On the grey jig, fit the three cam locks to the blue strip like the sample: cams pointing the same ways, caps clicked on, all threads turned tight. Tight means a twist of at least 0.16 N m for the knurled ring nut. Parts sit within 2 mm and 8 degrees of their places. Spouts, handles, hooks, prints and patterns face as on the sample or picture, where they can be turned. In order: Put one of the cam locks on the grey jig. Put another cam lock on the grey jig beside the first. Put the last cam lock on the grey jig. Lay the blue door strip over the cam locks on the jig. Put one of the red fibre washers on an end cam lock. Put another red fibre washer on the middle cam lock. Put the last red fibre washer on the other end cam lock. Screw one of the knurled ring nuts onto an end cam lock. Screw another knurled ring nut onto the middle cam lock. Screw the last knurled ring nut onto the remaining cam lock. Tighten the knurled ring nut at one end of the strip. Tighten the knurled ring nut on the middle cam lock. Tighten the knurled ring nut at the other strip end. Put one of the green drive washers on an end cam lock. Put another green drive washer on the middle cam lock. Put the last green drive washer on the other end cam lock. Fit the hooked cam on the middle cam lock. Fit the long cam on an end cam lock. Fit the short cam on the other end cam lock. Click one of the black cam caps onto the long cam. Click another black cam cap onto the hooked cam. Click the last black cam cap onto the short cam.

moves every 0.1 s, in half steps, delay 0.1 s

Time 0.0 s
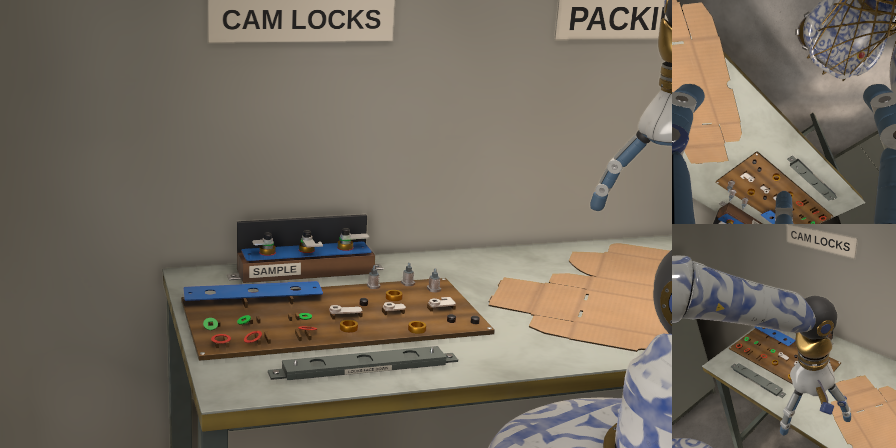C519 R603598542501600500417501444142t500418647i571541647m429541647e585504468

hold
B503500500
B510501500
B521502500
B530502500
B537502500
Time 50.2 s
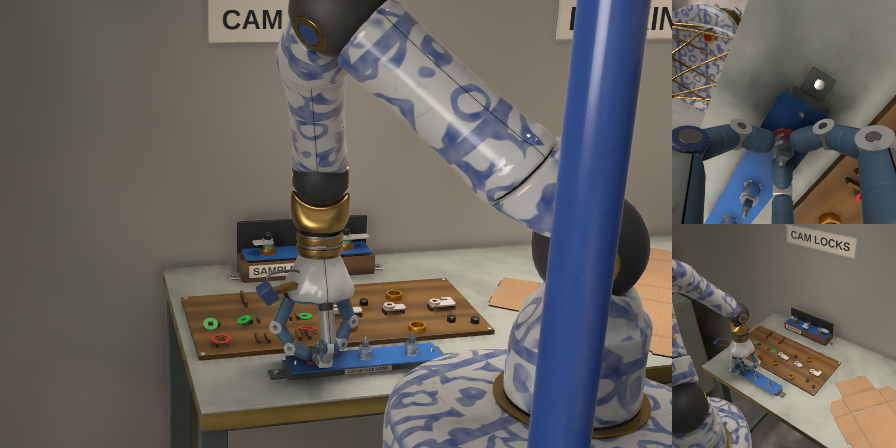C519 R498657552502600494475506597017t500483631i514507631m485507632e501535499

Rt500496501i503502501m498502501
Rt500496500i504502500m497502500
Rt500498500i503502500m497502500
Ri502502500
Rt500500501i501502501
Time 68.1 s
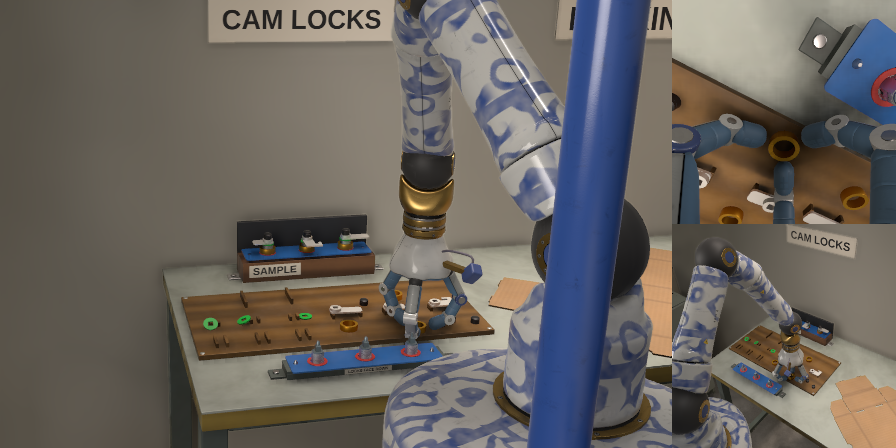C519 R534660582501600500403501475034t500475632i522512632m478512633e528531533

Rt500502500i499499500m501499500
Rt500506500i496498500m504498500
hold
Ri496498500m504498500
Rt500503500i496498500m504498500
Rt500503500i496498500m504498500
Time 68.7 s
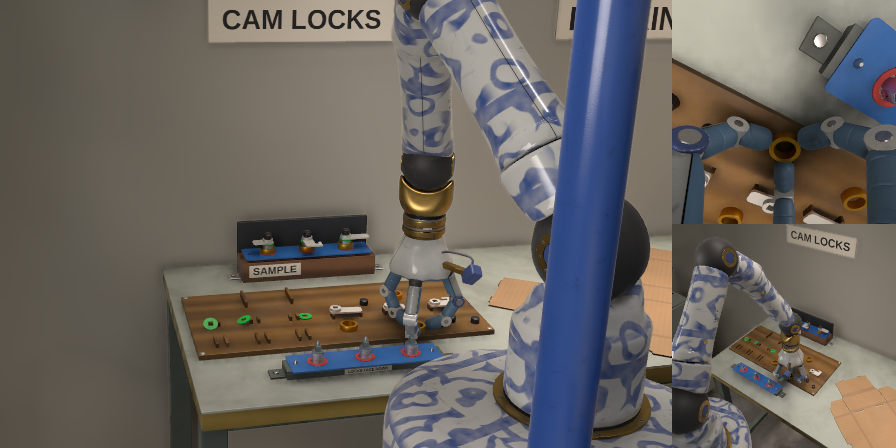C519 R534660582501600500403501475022t500482633i517510633m483510633e528531533

Rt500499500i499500500m501500500
Rt500500499i497498498m503498498
Rt500502497i494497496m506497496
Rt500505497i493496495m507496495
Rt500504497
hold
Rm506497497
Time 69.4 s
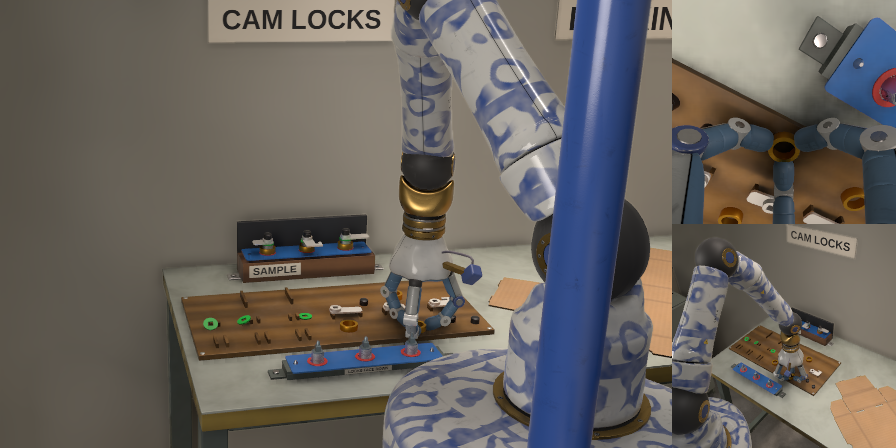C519 R534660582501600500403501475021t500482631i516509632m484509632e528531533

hold
hold
R500482496
R498466490500494500500
R496466480500460500500
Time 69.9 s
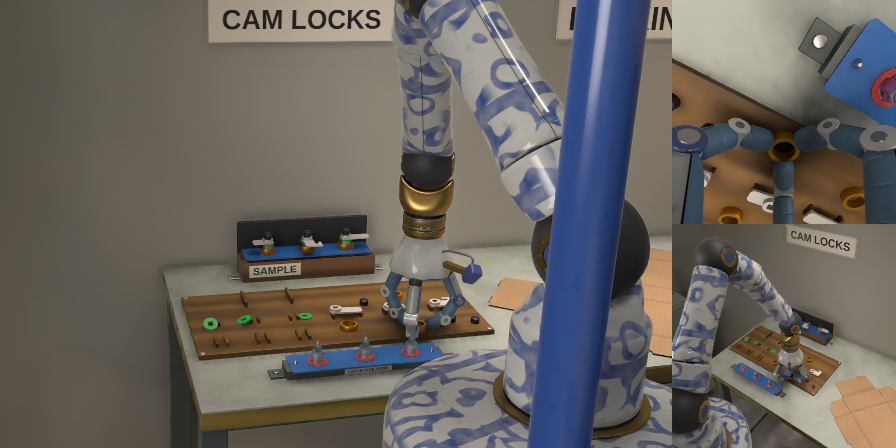C519 R534658581501600500403501474021t500482631i516509631m484509632e529528531

R495476472499422498500
R496482463499404498500e526470479
R493484457500398500500e528470478
R492484454498398501500
R494484453497398499500e543472483
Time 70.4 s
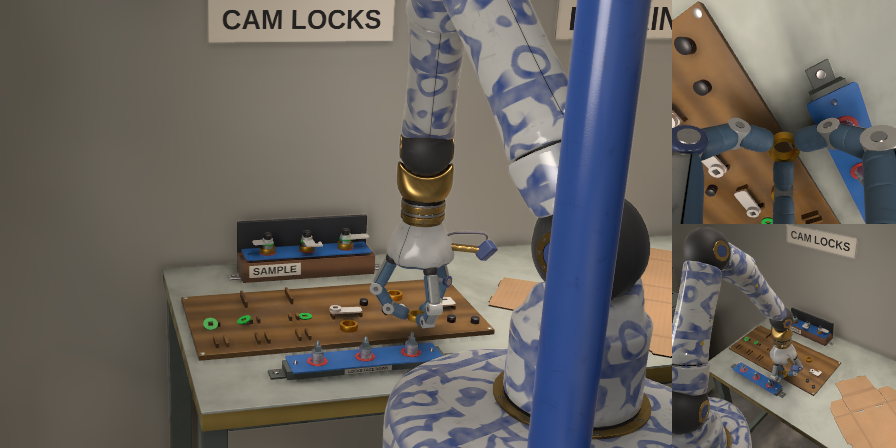C519 R532651571501600500455501411021t500482631i516509631m484509632e536520525

R495486455499398498500e558474489
R494488459499402498500e564480498
R495498467499418498500e550490506
R496512474497438499500e531500513
R498522484498466501500e515508520
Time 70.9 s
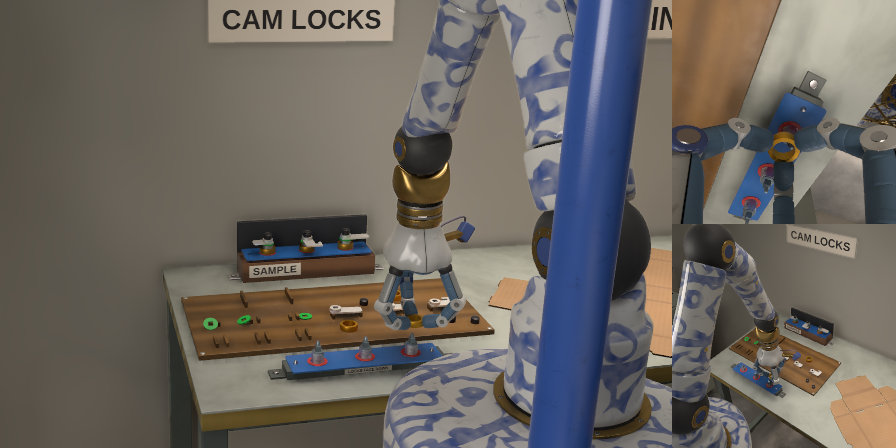C519 R530650561502600500533499405021t500482631i516509631m484509632e549516524

R500524494e504512520
R499516498e499508513
R500506500500500500500
hold
hold
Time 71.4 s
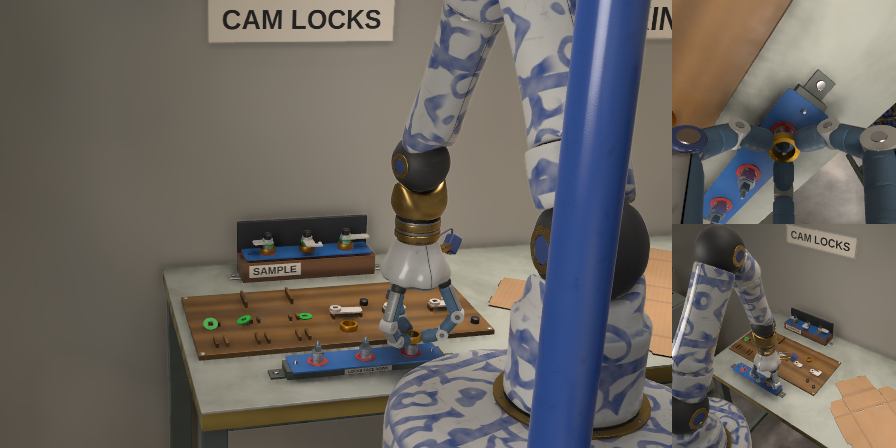C519 R530654560502600500538499407021t500482631i516509631m484509632e549518527

hold
R499504498
R499508498
R499510498
R500510500t500503499i495496497m506496496e503506514
R500512500
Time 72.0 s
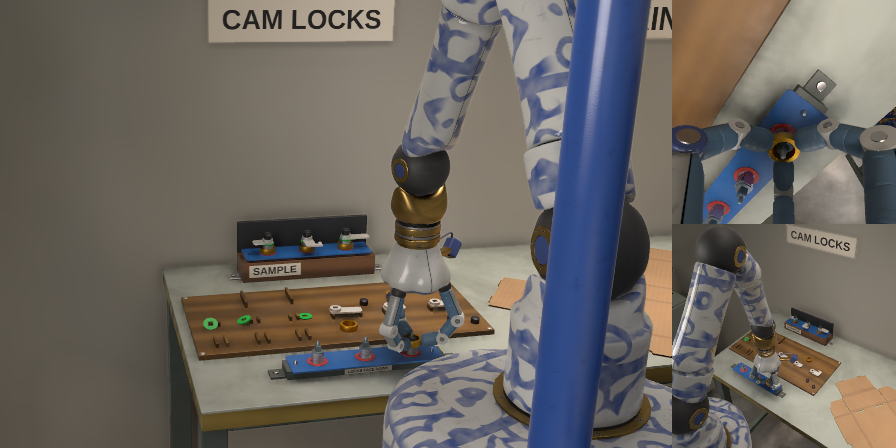C519 R530656560502600500538499407021t500481631i516509631m484509632e549519529

R500512500499502503500
R498510501500500504500
R500504500
R500498500500500500500
hold
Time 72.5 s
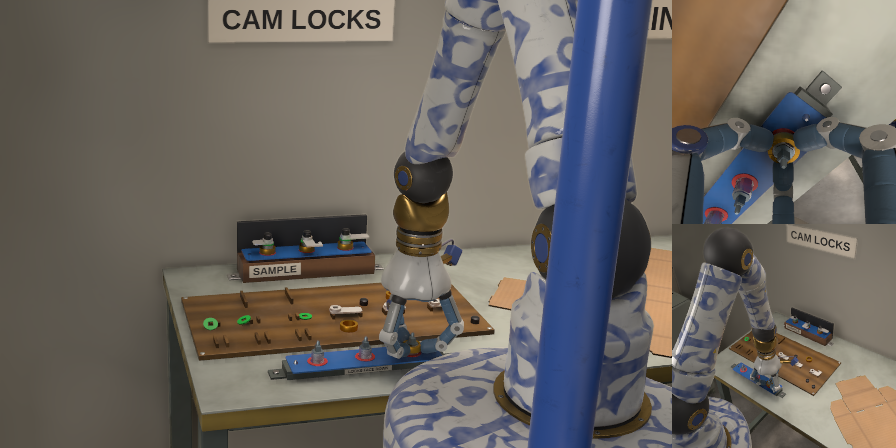C519 R530657560500600500537500407021t500481632i516508631m484508631e550520531

hold
hold
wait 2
R500500500500526500500
R500500500500568500500
R500500500500600500500
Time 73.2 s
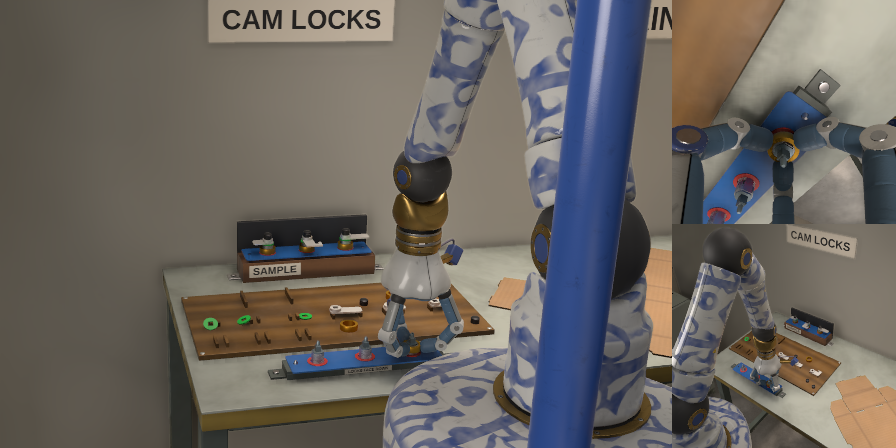C519 R530657560500600499524499403021t500481632i517508631m484508631e548520530

R500502500500612500500
R499502498500612500500
R499502498500612500500
R499500498500612500500
R499500498500612500500
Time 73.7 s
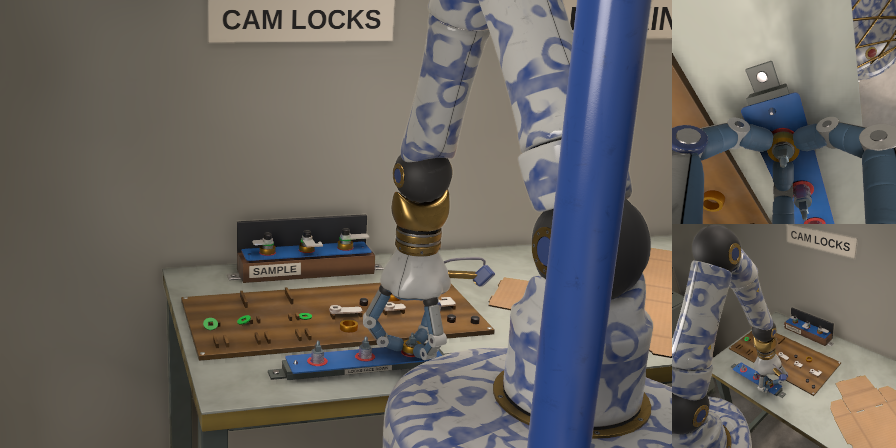C519 R530657560500600500430500429021t500481632i516508631m484508631e541519527

R500502500498612501500
R499502498498614501500
R499502498500612500500
R499500498499612498500i494498497m505497497
R499500498497610499500
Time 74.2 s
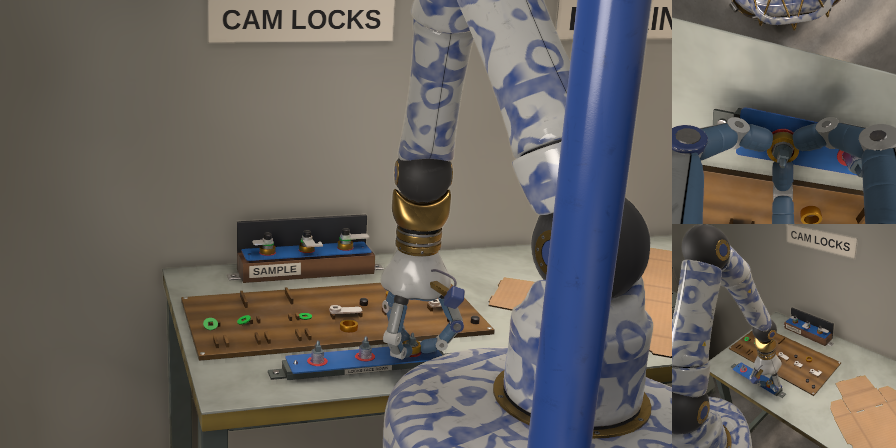C519 R530657560500600500403500524021t500481632i516508631m484508631e534520524

R499502498500612500500
R499502498500614500500
R499500498500614500500
R499502498499612498500
R499502498497612499500
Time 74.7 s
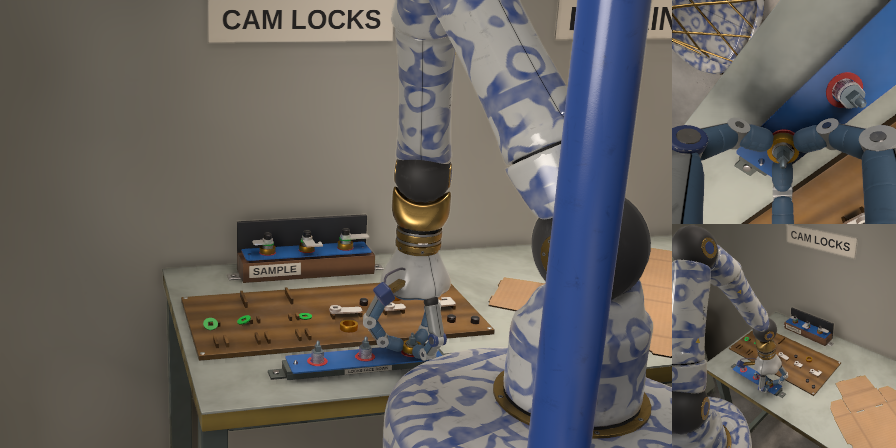C519 R530657560500600500471500596021t500481632i515509631m483508631e526522520

R499500498500612500500
R499502498500612500500
R499502498499612498500
R499502498497610499500i496496497
R499502498499610498500
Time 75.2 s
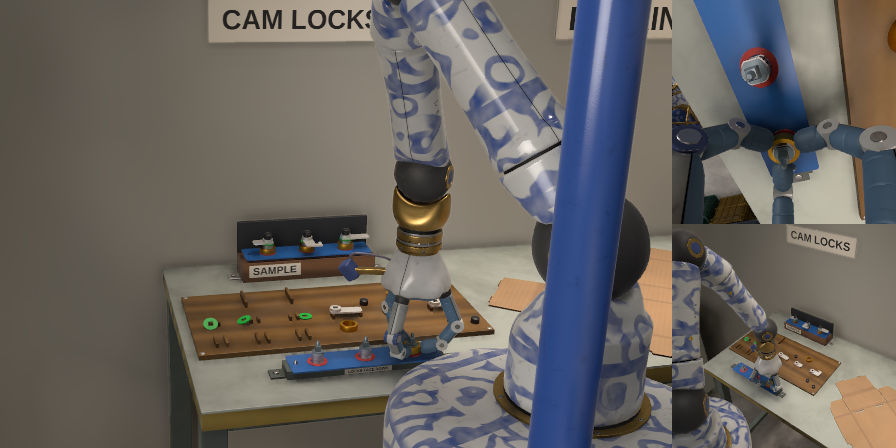C519 R530657560500600499568500574021t500482632i516509631m483509631e517526516

R499500498499612498500
R499500498499614498500
R500502500499612498500
R499502498499612498500
R499502498499612498500
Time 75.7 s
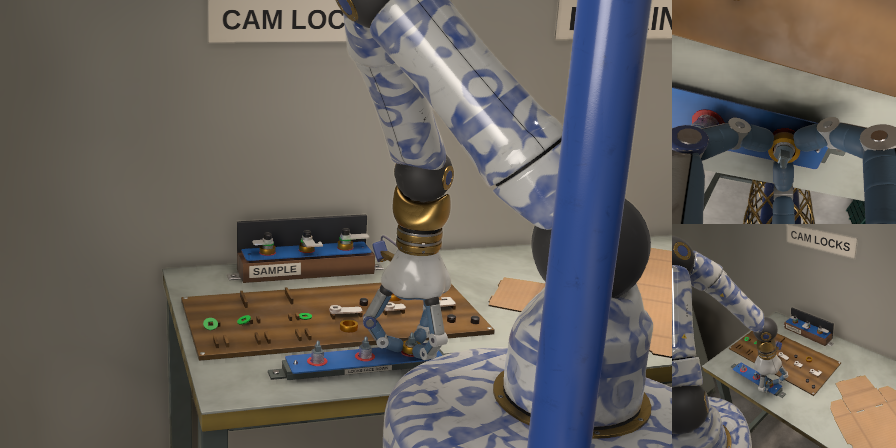C519 R530657560500600500595499470021t500482632i517508631m484509631e509531512

R502502499498614501500
R500502500500614500500
R500502500499588498500
R499502498499542498500
hold
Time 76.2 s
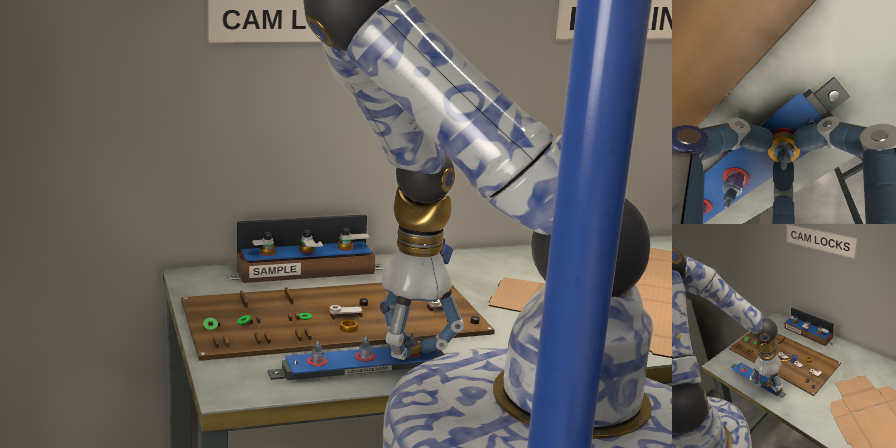C519 R530657560500600500544500410021t500481632i517508631m484509631e503536510

hold
R500500500500500500500i495498498m503497498
Rt500501500i498499500m501499500
Rt500499500i501500500m499500500
Rt500498500i501500500m499501500
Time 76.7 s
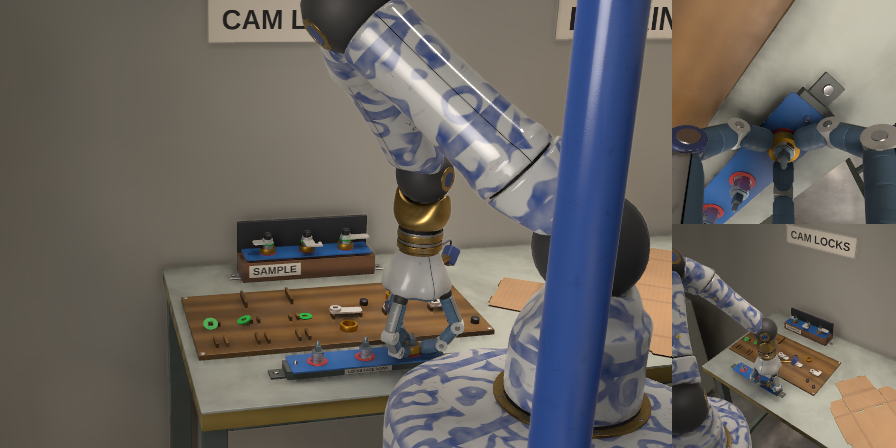C519 R530657560500600500543500410023t500480632i518508632m483509632e503535509

Rt500498500i502501500m499501500
hold
R500498500t500498500i502501500m498501500
R500484500t500497500i502501500m497501500
R502468504500494500500i502502500m497502500
R500460517500474500500m497502501
R498464531500450500500t500499501i501502501
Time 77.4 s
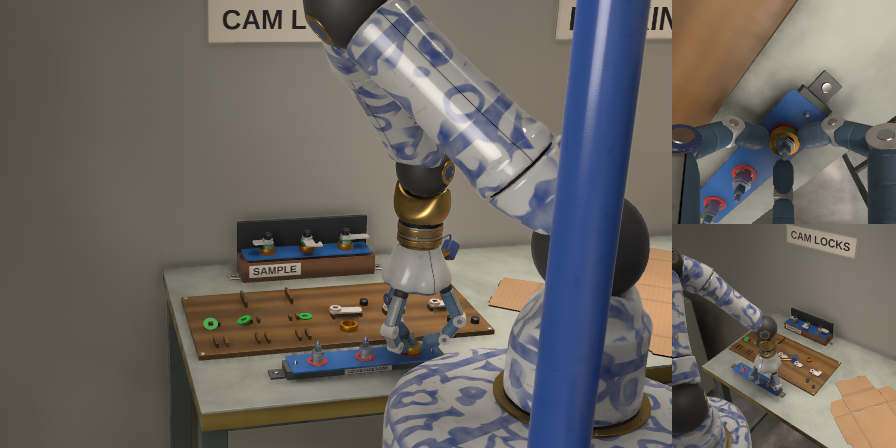C519 R530653561500600500546500411030t500476632i521510632m480511632e505532508

R497478540500426500500
R497490545500410500500
R497498546500404500500e520500537
R496502549502404499500e520502537
R496502549503406501500e522502538
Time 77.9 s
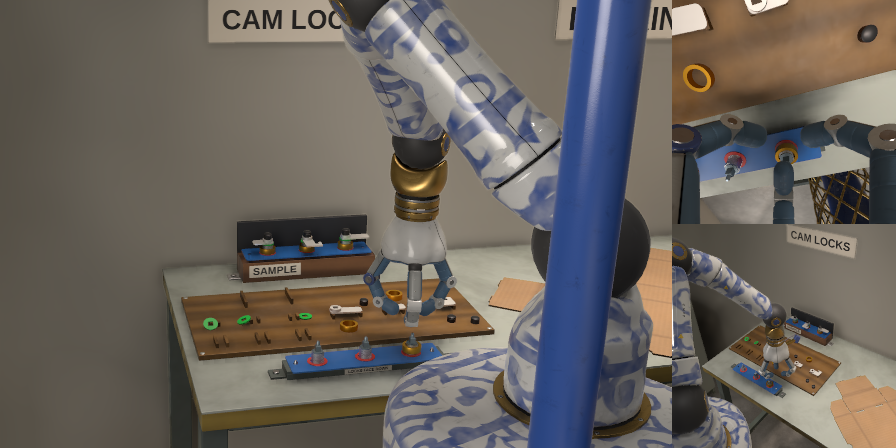C519 R529649572501600499594499466033t500476633i521512633m479512632e511531515

R497502551501406502500i500501500
R497502551501404502500
R497502551503404501500
R497500551503406501500
R497502551501404502500
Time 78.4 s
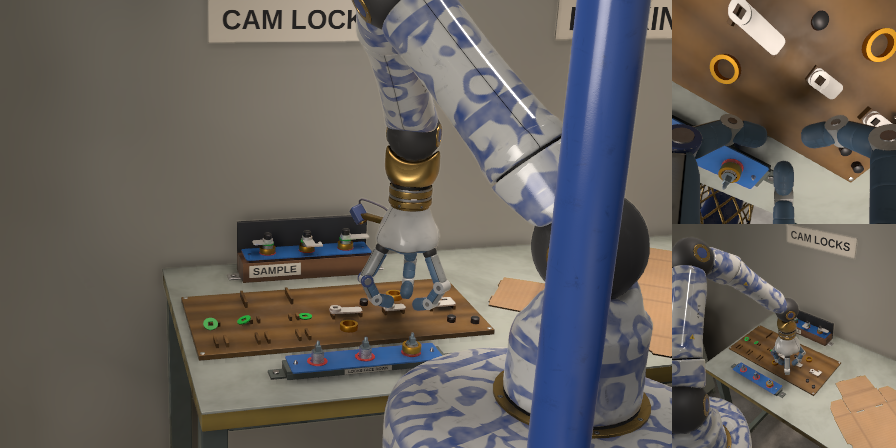C519 R529650585501600500586499551033t500476633i521513633m479512632e518532526

R496502549500404500500
R498502548500406500500
R496502549501406502500e523514536
R497502551501406502500
R496502549501406502500
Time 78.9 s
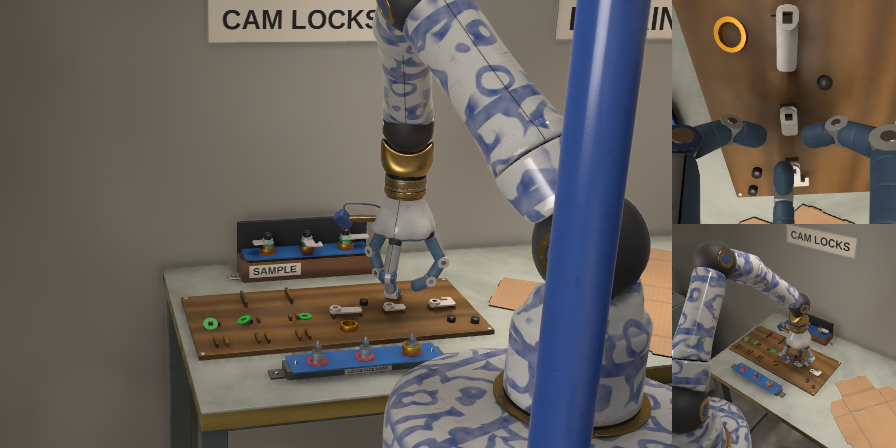C519 R528651598501600499516501599033t500476633i521513633m479512632e525535536

R496502549501408502500
R497500540501416502500
R498502531502430499500
R499508520502458499500
R498514512501482502500
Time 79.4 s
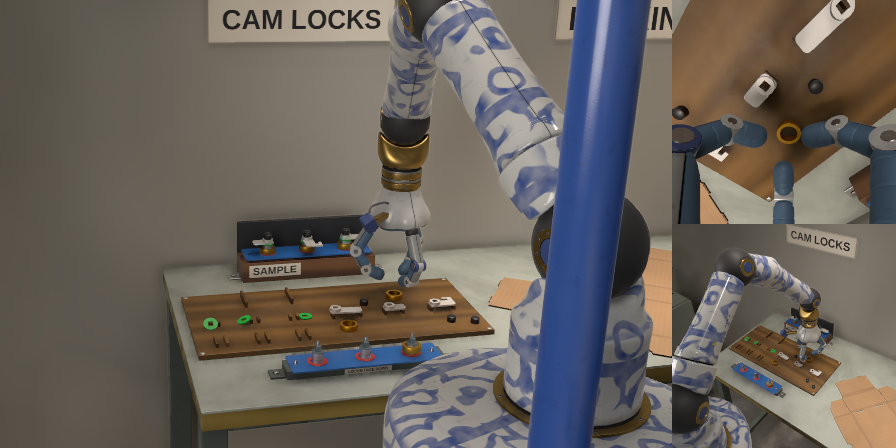C519 R527652609501600500446501584033t500476633i521513633m479512632e531539544

R500510506
hold
hold
R499508498501502497500
R500516500
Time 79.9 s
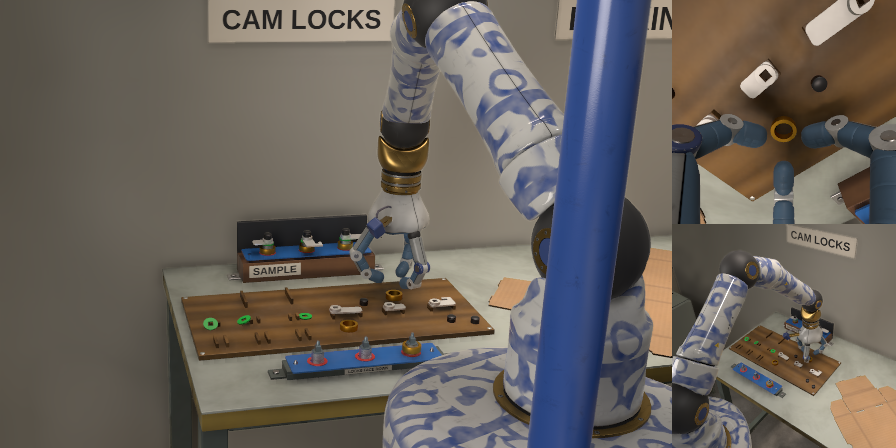C519 R527655610501600500443501582033t500476633i521513633m479512632e531541545

R500526500
R502528499
R500524500
R500514500
R500508500
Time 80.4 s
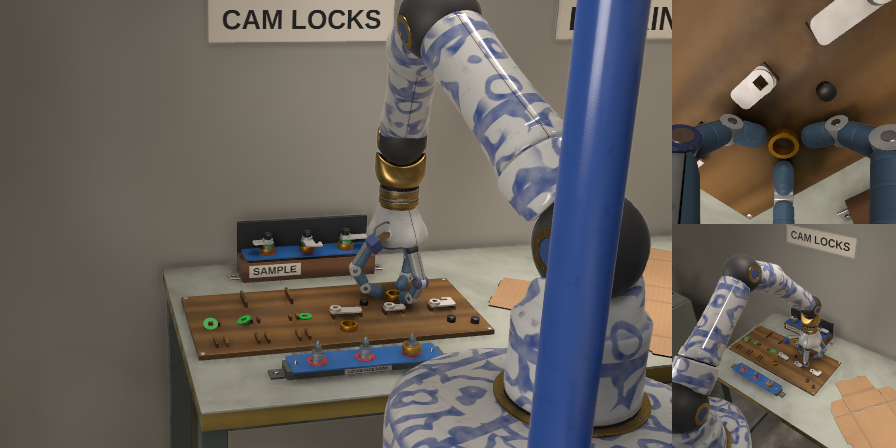C519 R527660610501600500443501582033t500476633i521513633m479512632e530544547

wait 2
Rt500503500i498498500m502499500
Rt500505500i496497500m504498500
hold
Rt500504500i496498500m504498500
Rt500503500i496498500m504498500
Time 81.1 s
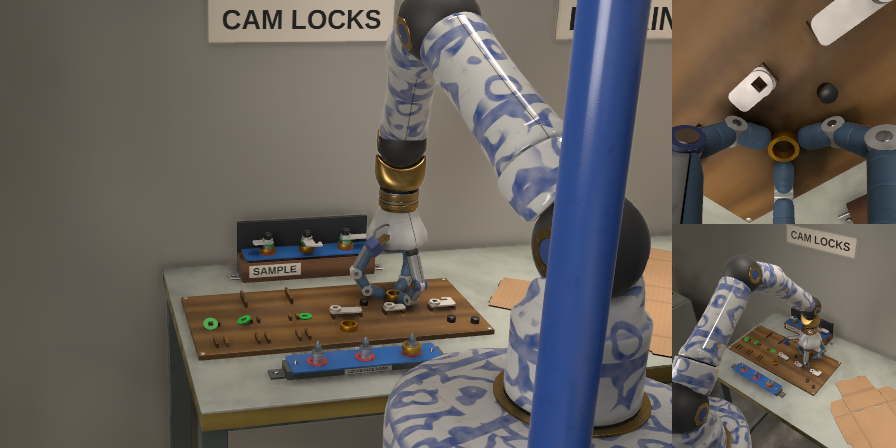C519 R527660610501600500443501582024t500480633i518510632m482510633e530544547

Rt500499500i499500500m501500500
Rt500500498i497498498m503498498
Rt500502497i495497496m506497496
Rt500505497i493496495m507496495
Rt500504498i494497496m506497496
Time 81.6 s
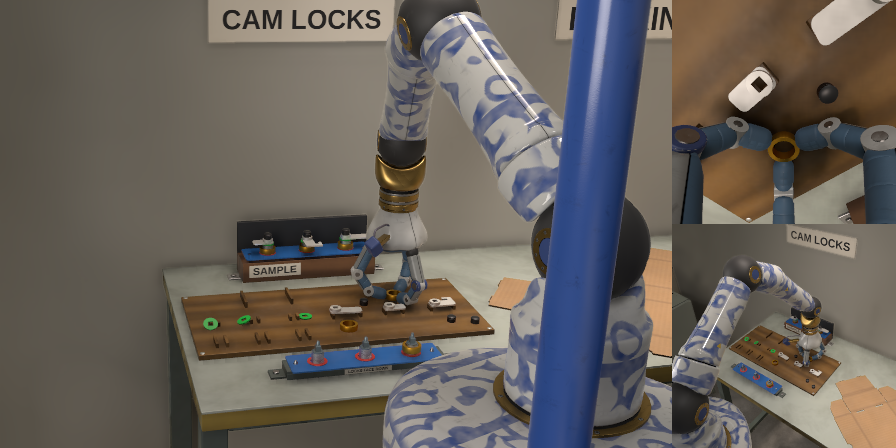C519 R527661610501600500443501582022t500480631i516509632m484509632e530544547

hold
Ri495497497
hold
R499496498
R500482496
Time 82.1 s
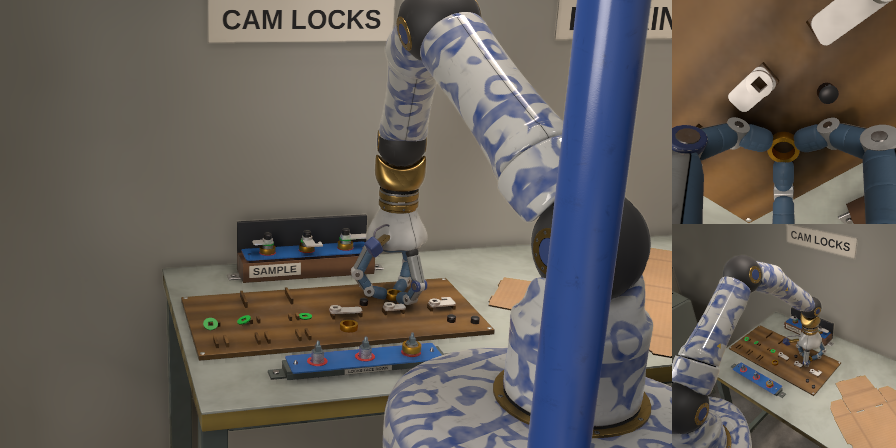C519 R527660610501600500443501582021t500481631i516509631m484509631e530544547

R499470492500496500500
R495470478500468500500
R492480464500434500500
R490486454500416500500e514464477
R488490449498412501500
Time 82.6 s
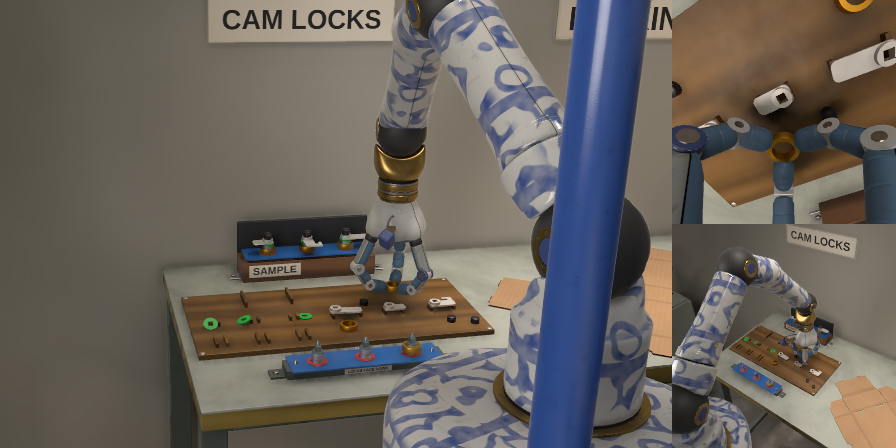C519 R525654602501600501412500547021t500481631i516509631m484509631e533536542

R486492445497412499500
R488492444499410498500
R488492444500410500500
R486494445498410501500
R487494447497410499500
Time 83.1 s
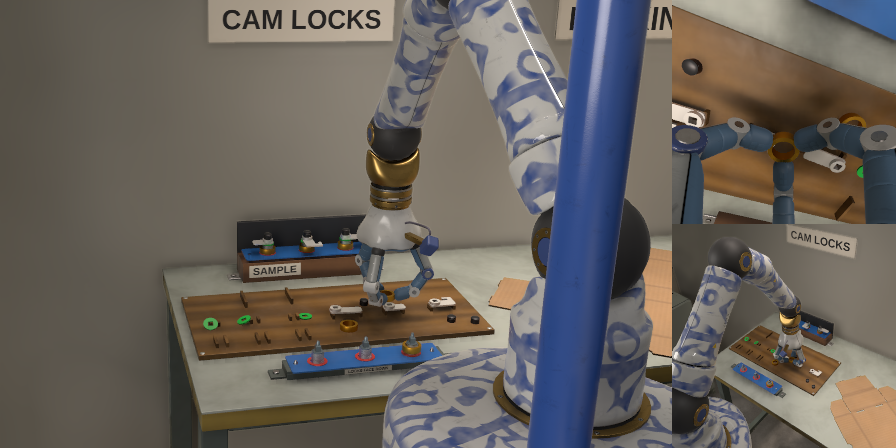C519 R521652587500600500406500466021t500481631i516509631m484509631e539527536

R487492447499410498500
R488492444500412500500
R488492444498410501500
R489492446497410499500
R487494447498412501500
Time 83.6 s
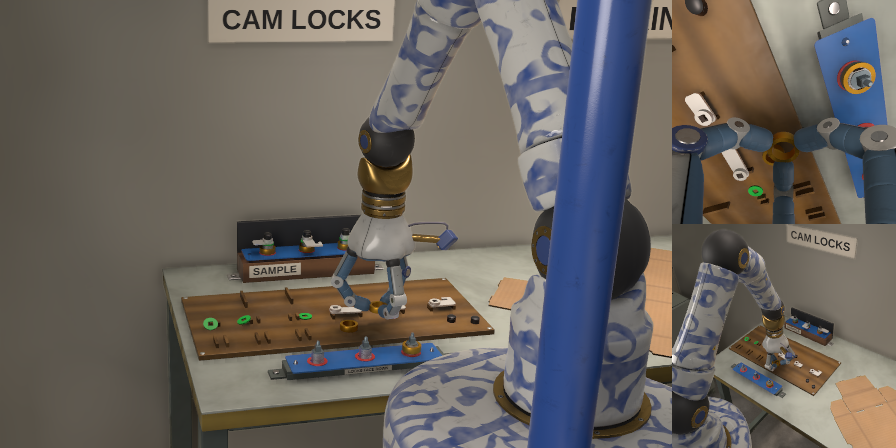C519 R518650574500600500453500412021t500481631i516509631m484509631e544522531

R486494445498412501500
R488492444498410501500e510484481
R490492448500410500500e510486481
R489496451500414500500
R492508458498430501500
